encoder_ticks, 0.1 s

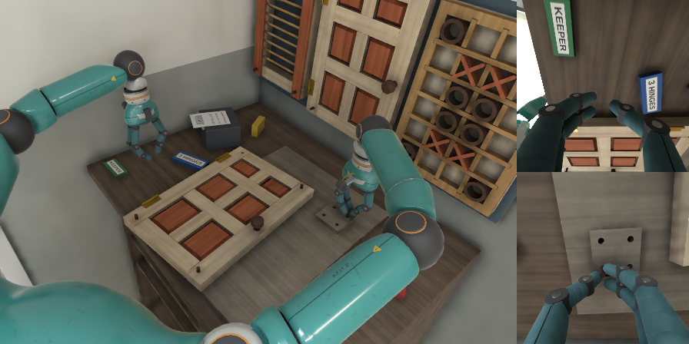R joints 125 74 -96 67 108 -89 -39, 610 -378 47, -1 0 -100, 54 84 -1, 1, tips 0 -10 146, 12 9 148, -12 8 147. L joints 122 53 -75 58 -70 99 4, 621 169 84, -12 -18 -98, 85 -52 -1, 18, tips 0 18 146, 12 -17 147, -12 -17 147. Torso joints 371. Base. Camera -128 -286 742, 75 16 -65, 25 -97 6
3472,2893,958,2815,3279,1037,1605,1,0,-10,146,12,9,148,-12,8,147,3433,2649,1197,2708,1247,3179,2089,18,0,18,146,12,-17,147,-12,-17,147,371,0,0,2048

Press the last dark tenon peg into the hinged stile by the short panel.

3471,2892,958,2814,3280,1037,1605,0,0,-7,144,12,5,146,-12,7,146,3433,2649,1197,2708,1247,3179,2089,18,0,18,145,12,-17,146,-12,-17,147,371,0,0,2048
